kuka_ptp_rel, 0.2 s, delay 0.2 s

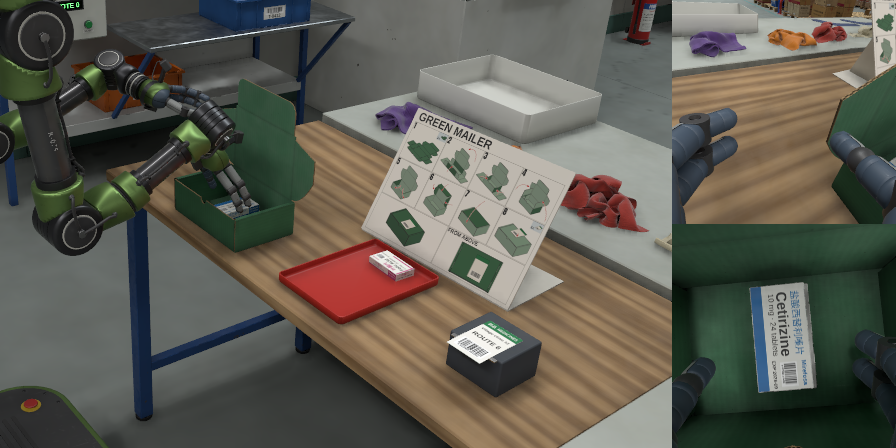R joints -2 1 117 40 -93 94, 536 -140 856, 39 0 -92, 0 -100 0, 104, tips 0 -61 145, 12 60 147, -12 60 147. L joints 6 4 109 72 -84 37, 622 95 962, 82 -48 -31, -50 -87 0, 70, tips 0 44 145, 12 -43 146, -12 -43 146. Torso joints 564. Base. Camera -492 -1660 1748, 59 66 -46, 77 -64 7

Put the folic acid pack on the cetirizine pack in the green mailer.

R: PTP_REL {A1 7.69, A2 1.01, A3 -0.51, A4 2.59, A5 -3.43, A6 -4.09}
R: GRIP(104.8)
L: PTP_REL {A1 0.01, A2 0.03, A3 -0.05, A4 0.01, A5 0.00, A6 -0.02}
L: GRIP(70.1)
